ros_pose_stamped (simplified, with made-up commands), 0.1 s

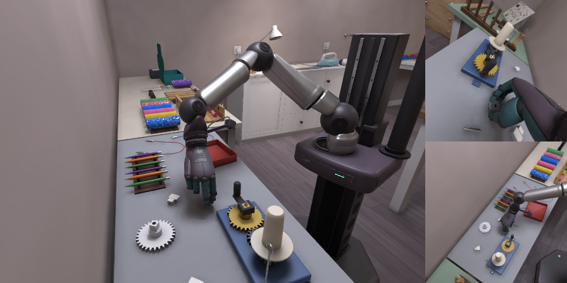R 570 -66 23, -1 1 -100, 43 90 0, 18, tips 14 29 125, 24 61 126, 6 63 125, -10 43 55, -22 42 50. Camera 858 360 435, -53 -73 -43, -81 59 -1
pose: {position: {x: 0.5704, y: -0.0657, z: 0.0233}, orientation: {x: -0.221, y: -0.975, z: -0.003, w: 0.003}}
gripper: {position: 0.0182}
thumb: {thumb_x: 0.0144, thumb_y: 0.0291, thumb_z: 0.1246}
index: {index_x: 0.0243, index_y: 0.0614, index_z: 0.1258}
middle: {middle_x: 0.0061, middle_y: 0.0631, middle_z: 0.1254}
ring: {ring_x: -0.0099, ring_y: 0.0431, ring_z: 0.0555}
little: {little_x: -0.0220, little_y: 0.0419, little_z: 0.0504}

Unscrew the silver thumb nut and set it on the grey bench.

pose: {position: {x: 0.5704, y: -0.0663, z: 0.0173}, orientation: {x: -0.220, y: -0.976, z: -0.002, w: 0.002}}
gripper: {position: 0.0031}
thumb: {thumb_x: 0.0156, thumb_y: 0.0443, thumb_z: 0.1205}
index: {index_x: 0.0230, index_y: 0.0544, index_z: 0.1237}
middle: {middle_x: 0.0056, middle_y: 0.0545, middle_z: 0.1217}
ring: {ring_x: -0.0100, ring_y: 0.0433, ring_z: 0.0554}
little: {little_x: -0.0213, little_y: 0.0411, little_z: 0.0511}
